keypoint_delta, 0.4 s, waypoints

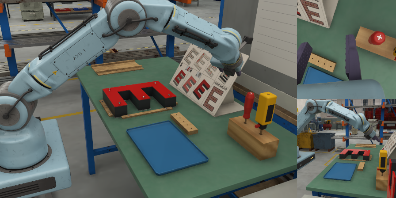R 323 358 997, 44 68 59, 79 1 -61, 56. Base. Camera 622, 0 42 91, 100 -1 0

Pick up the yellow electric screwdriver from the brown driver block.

R577489425552527444497526400 B500500500
